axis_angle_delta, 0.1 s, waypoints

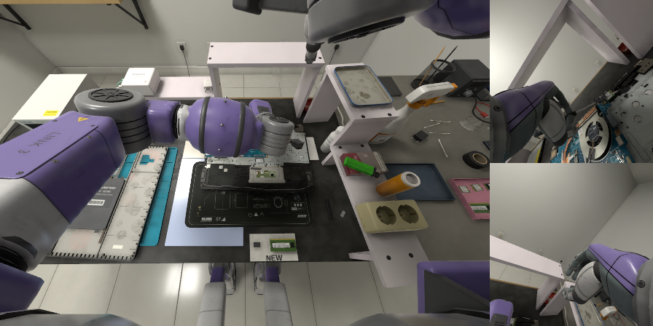R 481 -124 337, 38 -16 -91, 84 -34 42, 24, tips 15 28 124, 24 67 125, 6 66 125, -10 40 66. L 537 -32 69, 32 28 -90, -95 8 -32, 0, tips 18 -40 106, 18 -57 108, 6 -45 62, -10 -44 55. Base. Head 0 63. Camera 165 0 499, 45 0 -89, 0 -100 0

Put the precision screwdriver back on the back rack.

right position: 0.1 0.0 0.0; gripper: 2.4; thumb: 0.0 0.0 0.0; index: 0.0 0.0 0.0; middle: 0.0 0.0 0.0; ring: 0.0 0.0 0.0
left position: 0.0 0.0 -0.4; rotation: -0.54 -0.84 0.02 0.9; gripper: 0.0; thumb: 0.3 -2.4 -1.8; index: 0.8 2.6 -2.5; middle: 0.0 0.1 0.1; ring: 0.0 0.0 0.0
base: 0.0 0.0 0.0
head: 0.0 -0.1
